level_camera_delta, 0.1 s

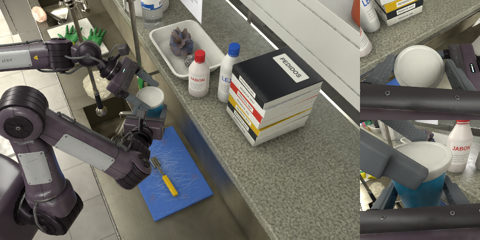R -97 817 708, 15 22 96, 99 0 -16, 71. L -98 756 705, 77 61 -18, -23 0 -97, 85. Camera 1385, -1 78 63, 100 1 0

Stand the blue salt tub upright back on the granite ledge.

R500502500500500500493 L499493499500500500492
